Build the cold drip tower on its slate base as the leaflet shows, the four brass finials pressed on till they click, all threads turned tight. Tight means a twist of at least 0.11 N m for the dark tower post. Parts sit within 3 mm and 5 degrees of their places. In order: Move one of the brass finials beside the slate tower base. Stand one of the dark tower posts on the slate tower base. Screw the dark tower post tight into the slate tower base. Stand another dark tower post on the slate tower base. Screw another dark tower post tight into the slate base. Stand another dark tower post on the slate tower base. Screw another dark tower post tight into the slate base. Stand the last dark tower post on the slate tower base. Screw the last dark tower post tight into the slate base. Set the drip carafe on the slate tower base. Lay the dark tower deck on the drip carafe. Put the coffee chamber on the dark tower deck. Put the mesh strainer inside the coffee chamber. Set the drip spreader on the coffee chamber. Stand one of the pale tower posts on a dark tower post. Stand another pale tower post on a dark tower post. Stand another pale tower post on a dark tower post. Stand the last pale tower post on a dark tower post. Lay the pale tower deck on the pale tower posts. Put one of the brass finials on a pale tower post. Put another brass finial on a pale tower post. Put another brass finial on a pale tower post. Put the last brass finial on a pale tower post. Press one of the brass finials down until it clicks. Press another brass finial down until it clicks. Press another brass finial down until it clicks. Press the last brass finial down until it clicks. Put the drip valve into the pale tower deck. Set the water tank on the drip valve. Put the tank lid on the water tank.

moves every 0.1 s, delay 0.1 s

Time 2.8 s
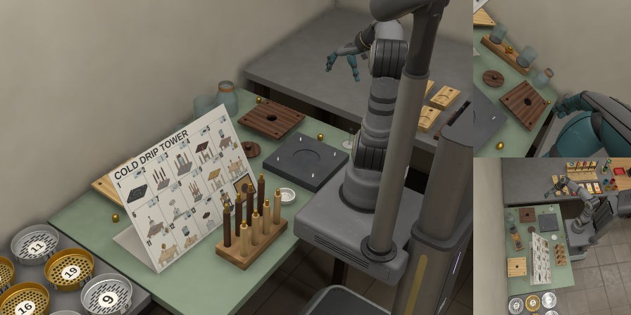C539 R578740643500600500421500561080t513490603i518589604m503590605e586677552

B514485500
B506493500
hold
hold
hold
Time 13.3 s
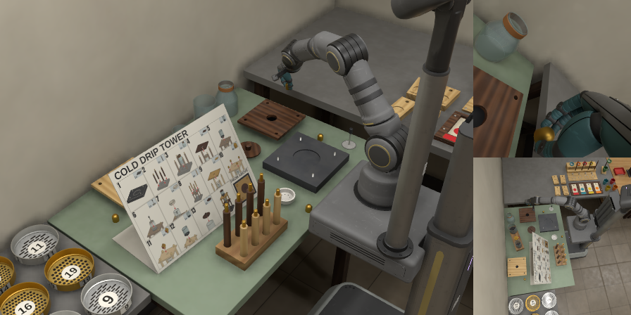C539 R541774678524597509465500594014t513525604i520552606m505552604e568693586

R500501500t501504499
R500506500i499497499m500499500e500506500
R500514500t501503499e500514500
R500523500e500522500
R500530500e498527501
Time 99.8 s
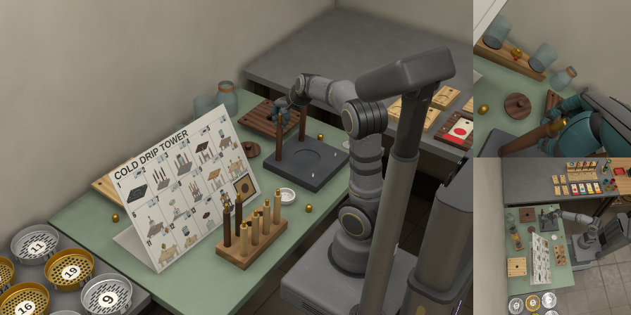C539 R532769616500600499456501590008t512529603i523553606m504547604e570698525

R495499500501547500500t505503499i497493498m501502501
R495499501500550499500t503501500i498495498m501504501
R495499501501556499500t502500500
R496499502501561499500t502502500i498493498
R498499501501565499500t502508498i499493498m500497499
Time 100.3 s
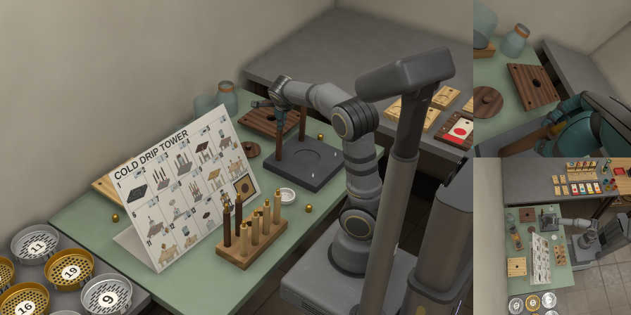C539 R531769616499600499529501596014t513525604i520553605m505551605e564699525

R499499501501566499500t502515495i499491497m500493497
R499499500500566499500t502519493i499491497m500491496
R499499501500566499500t502517494
R499499501500566499500t502517494i498490497m499490496
R499499501500564500500
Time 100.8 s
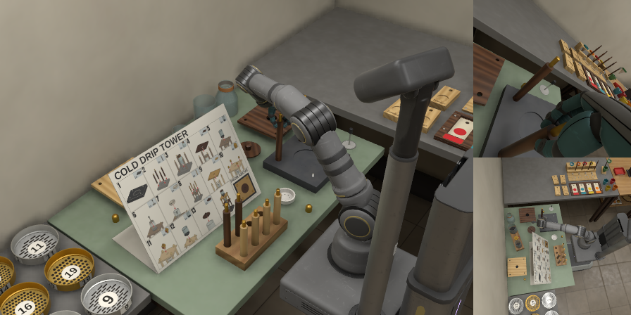C539 R531769617499600500597500526012t514526604i520551605m506552605e543710536

R500499500499546500500i498491497
R500499500t502514495m500491496
Rt501513496i498492497m501492497
R500499500500501500500t501512496i498493497m501493497
Rt501511497i499493498
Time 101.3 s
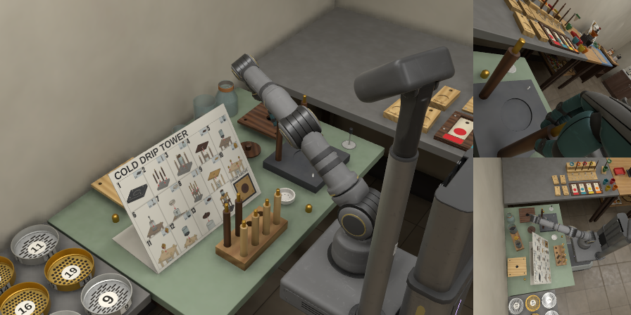C539 R531769617500600500597500476012t514526604i520551605m505551605e537723549

Rt500510497i499494498m500494498
Rt500508498i499495499m499495499
R499499500500498500500t500503499i499498499m500498499
R500499500500495500500t500499500i499500500m500500499
R500499500500477500500i500501500m500501500
R500499500500457500500t500498500i500502500m500502500
R500499500500440500500t500498500i500502500m500502500
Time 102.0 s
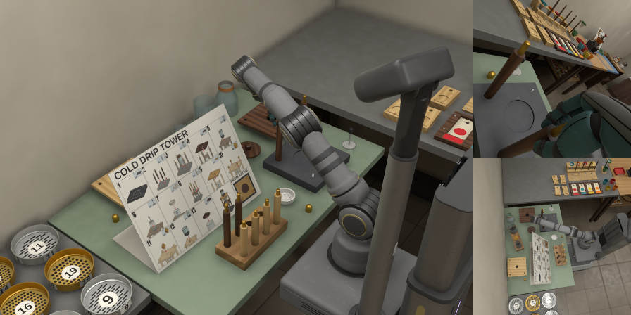C539 R531769617500600500600500490016t514524604i520553606m506553606e537721547

R500499500500435500500t500495500i500505500m500506500
R500500500500433500500t499497500i500505500
R500500500500434500500m500504500
R500500500500433500500t499499500
R500500500500434501500
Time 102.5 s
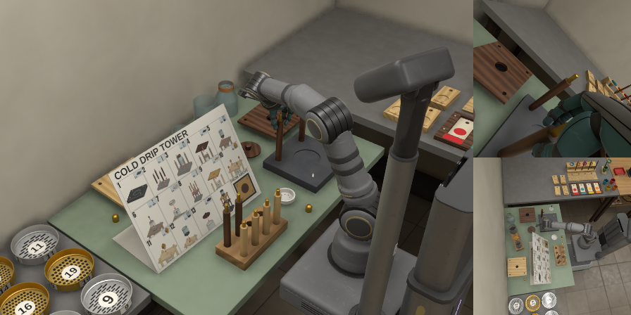C539 R530769617500600500563500578025t513521604i520558606m506559606e551704530

R500500500500439501500
R499500500500445501500m500499500
R500500501500450500500
R500499501501453500500
R501499502501455500500
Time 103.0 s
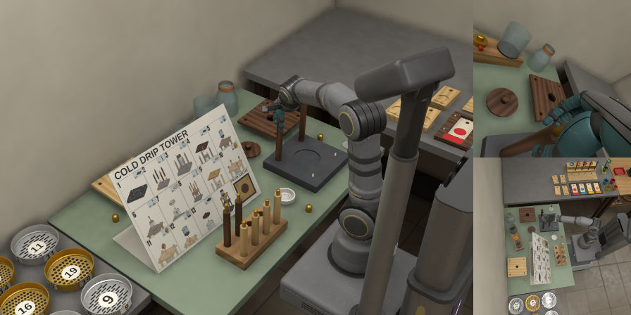C539 R530769616500600499480501598026t513520604i520559606m506558606e569698524

R501499501500454500500
R500500501500451500500
R499499501500447501500
R498499501501442502500
R498499501500437502500
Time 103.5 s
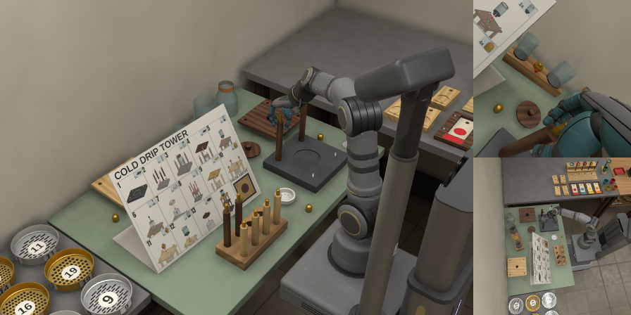C539 R531769616501600499420501560026t513520604i520559606m506558606e568699529

R499500501500434501500
R500500501500433500500
R500500501500433500500
R500500500500434500500
R500501499499451501500
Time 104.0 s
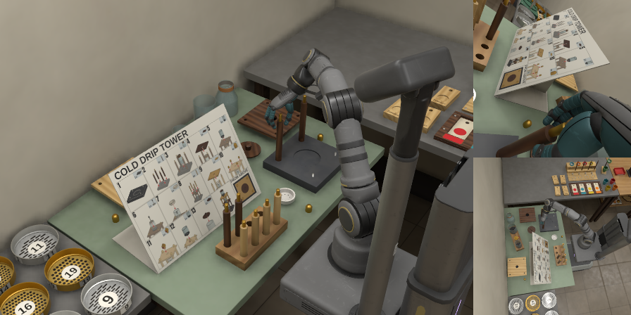C539 R530769617500600501406500465026t513520604i520559606m506558606e562709550

hold
R500500499499492500500
hold
hold
R500499501501501500500t500501500i500497500m500498500
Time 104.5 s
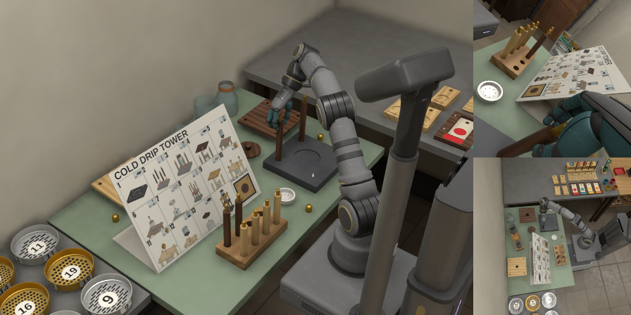C539 R530769616500600500423500436026t513520604i520559606m506558606e560718559

R501499501501502500500t500505500i500494500m500494500
R501499500501503500500i500494500
R500499500500507500500i500495500m500495500
R499499500500525500500t500504500e500484482
R499500500500545500500t501513496i499493498m499493497
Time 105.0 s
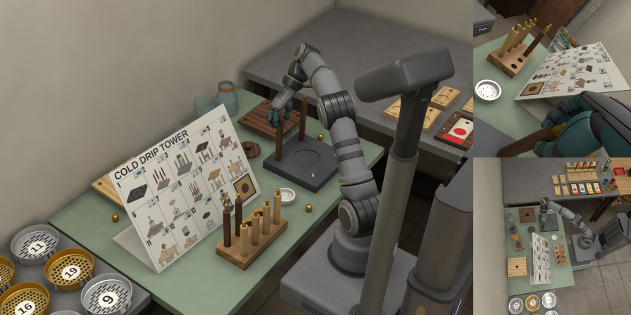C539 R531769617500600500420500440016t513524604i520553606m506553606e561716558

R500499500500560500500t503526489i498486494m499487493
R500499499500565500500t504529486i497485493m499486492
R500499499500567500500t504523490i497488495m500490495
R500499499500566500500t504522492i497488496m500489496
R500499499500562501500t505521492m500490496
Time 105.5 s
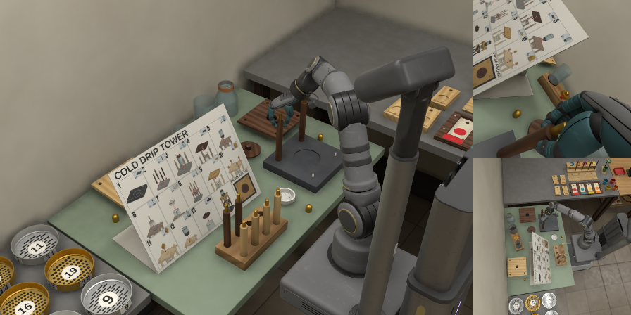C539 R531769617501600500404501527011t511527604i520551605m505550605e564704540

R499499499500557500500t505518494i498489497m499491497
R499500499500553500500t504514495i498491497m499493497
R498500499500549500500t504509497i499493498m499494498
R499500500501545500500t503507498i499494498m500496498
R498500500500545500500t503505499i499495498m500497499
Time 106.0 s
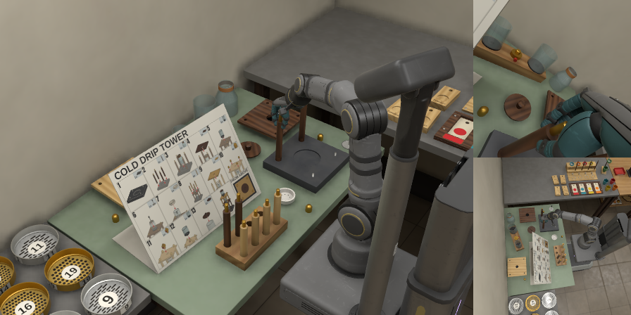C539 R531769616500600499456500590012t512527604i521552606m505551605e570698525

R498499501500547499500i499494498
R498499501501551499500t503509498i498493498m500495499
R499499501501556499500t504513496i498491497m500493497
R499499501501561499500t504514496
R499499501501565499500t504512496m500494497
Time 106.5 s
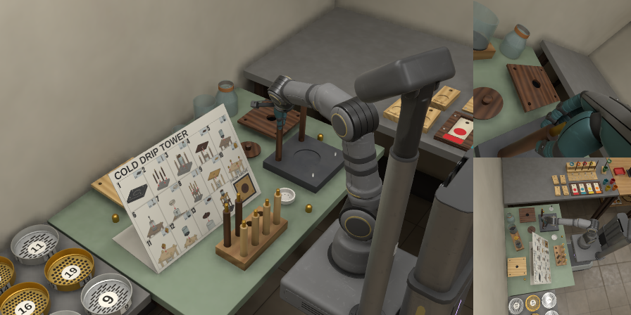C539 R531769616499600500529501596012t512526604i520551605m505550605e564699525

R499499501501567499500i499493498m500495498
R499499501500567499500t503512497
R499499501500567499500
R499499501500566499500
R499499501500564499500t503511497m500496499
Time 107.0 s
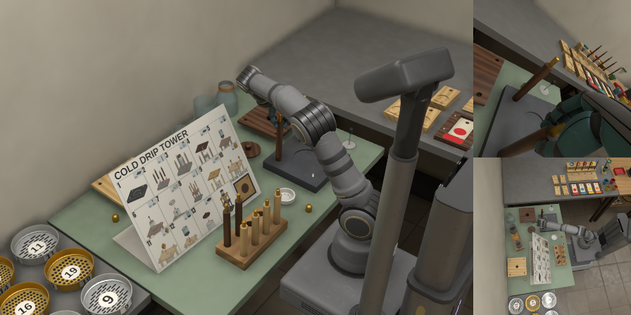C539 R531769616499600501597500526013t512525604i521551605m505550605e543710536

R499499501499546500500t503508498i498495498m500497499
R500499501499524500500t504506498m500498499
Rt504504499i499496499
Rm500498499
R500499501t503507498i499495498m500497498
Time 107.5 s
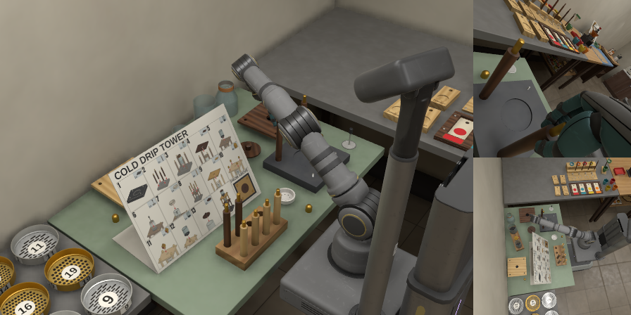C539 R531769616500600500597500476014t513525604i520552606m505551605e537723549

Rt502508498m500497499
R500499501500499500500t500503499i500498499m500499499
R500499501500495500500t500499500i500501500m500501500
R500499501500477500500t500498500i500501500m500501500
R500499501500456499500t500498500i500502500m500502500
R500499500500440499500t500497500i500503500m500502500
R500499499500434499500t500495500i500506500m500506500
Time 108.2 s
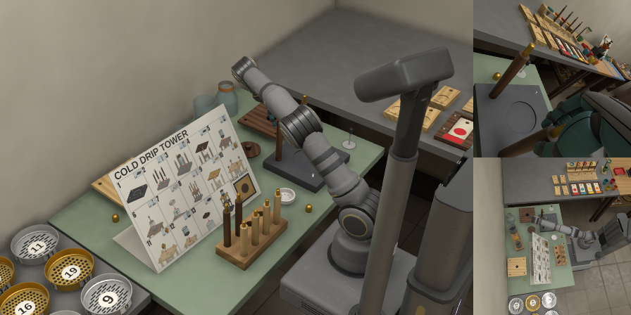C539 R531769617499600501600501490017t513524604i520553605m505553606e538718543

R500500500500433500500
R500500500500433500500t500498500i500503500m500504500
R500501500500433500500
R499500500500433500500
R499500500500439500500
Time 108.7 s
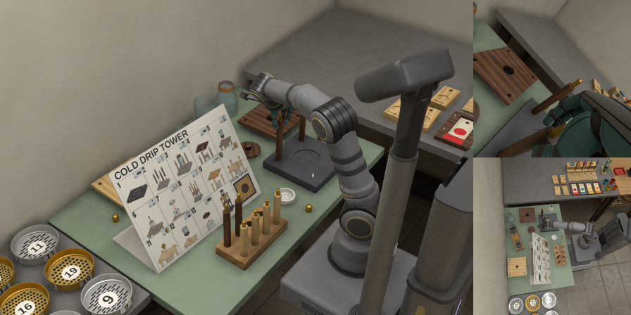C539 R531769617500600500554500584027t513519604i520559605m505559606e556701527

R500500500500445500500
R500500500500451500500
R501500501500453500500
R501499502500455500500
R501500502500454500500
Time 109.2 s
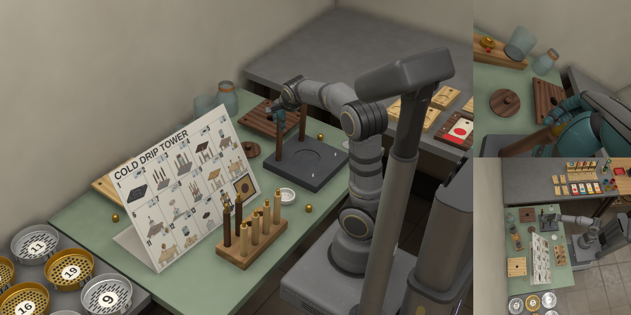C539 R530769616500600500473500596027t513519604i520559605m505559606e570698524

R500499501500450500500
R498499501500445501500
R498498501501439501500
R498499501500435501500
R499500501500433501500
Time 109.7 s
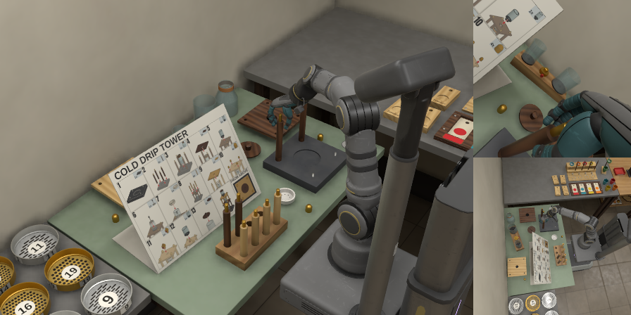C539 R531769616501600500413501550027t513519604i520559605m505559606e567700532

R500500501500432501500
R500501500500432501500
R500500500499434500500
R501501499499452500500
R501500500499474500500
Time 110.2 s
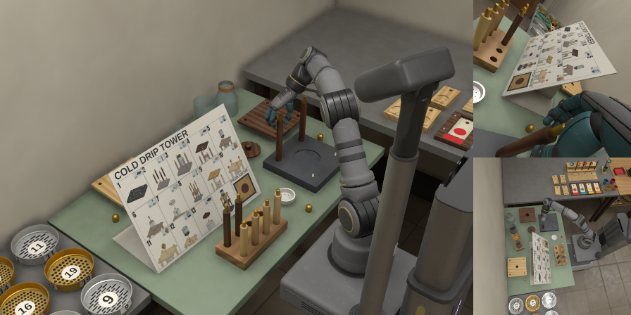C539 R530769617500600501413500452027t513519604i520559605m505559606e561714555

hold
hold
hold
R499500500500501499500t500501500i500498500m500498500
R499500500500502499500t500505500i500495500m500494500
R499500500500503500500i500495500
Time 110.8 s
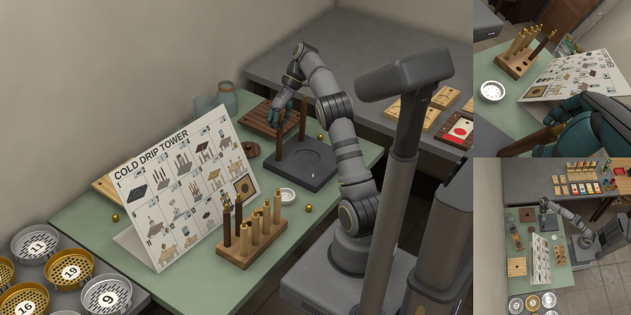C539 R531769617500600500426500433026t513520604i520559605m505559606e560718560

R499500500500507500500i500495500m500494500e497495494
R499500500501525500500t500504500i500496500
R499499500501545500500t500502500i500499500m500499500
R500499499500561500500t501514496i499493498m500493497
R501499499500566500500t504528488i498486494m499487493
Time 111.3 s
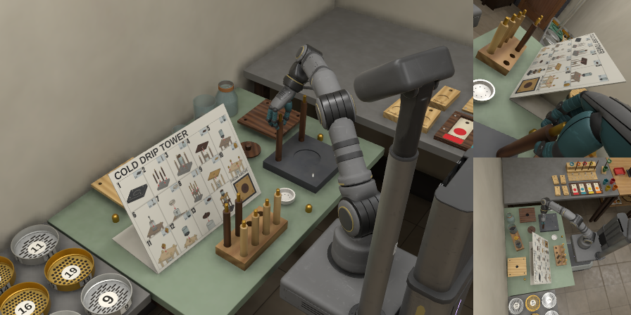C539 R530769617500600501411501455016t512524605i520553606m505552606e560713554

R500499499500567500500t505530486i497485494m499486493
R500499499500566500500t506527488
R499499499500563500500t506524490i497488495m501489495
R499499499500559500500t506521492i498489496m501490496
R499500499501554500500t506518494i499490497m501492497
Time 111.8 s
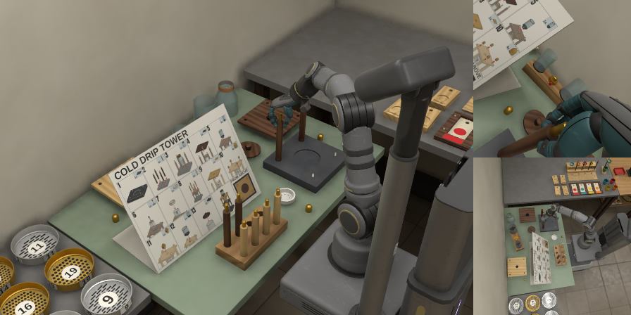C539 R531769617501600499414501551011t510527604i520551605m504550604e566700532

R499500499501550500500t505514496i499492498m500493498
R498500499501546500500t504510497i499493498m500495498
R497500500500546500500t504507498i498494498m500496498
R497500500500548500500t504505499i498495499m501497499
R498499501501551499500t504503499i499496499m501498499
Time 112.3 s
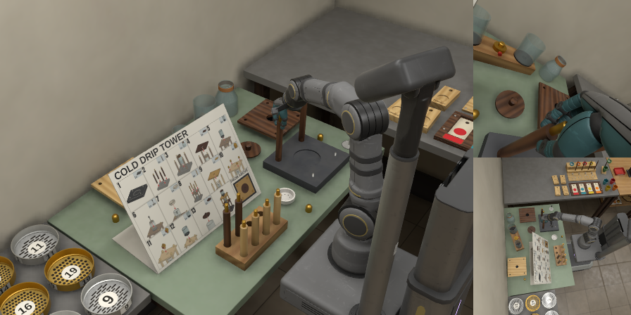C539 R531769616500600499473500596012t512527604i521552605m505550605e570698524

R498499501501557499500t504506499i499494499m501497499
R499499501501562498500t503508498i499494498m500495498
R499499501501566499500t502510498i499493498
R499499501501567499500t502509497i499494498
R499499501500568499500i499495498
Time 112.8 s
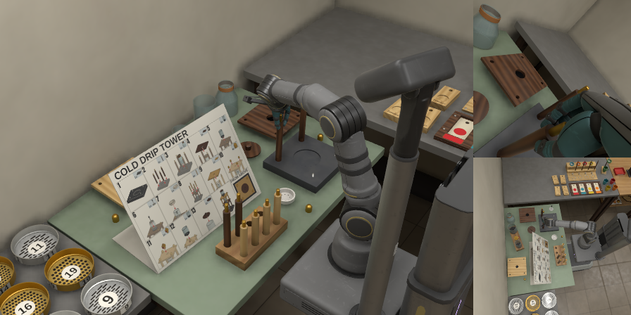C539 R531769616499600500556500583013t513525604i520551606m505550605e556702527

R499499501500568499500t503507498m500497499
R498499501500568499500i499496499
R499499501500563499500t503511497i498495498m500496498
R499500501499544500500t503512497i498494498m500494498
R500500500499522500500m500493497
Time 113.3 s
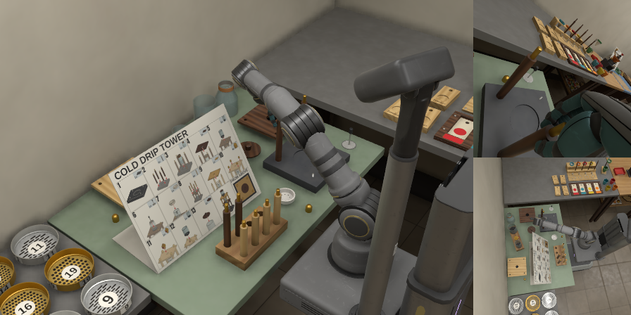C539 R531769617500600501600500495013t513525604i520551605m505552606e537719544

Rt503512496i499494498m499492496
hold
Rm499492497
Rt503509498i499495499m500494498
R499500500500499500500t501503500i500498500m500498500
R499500500500494500500t500499500i500501500m500501500
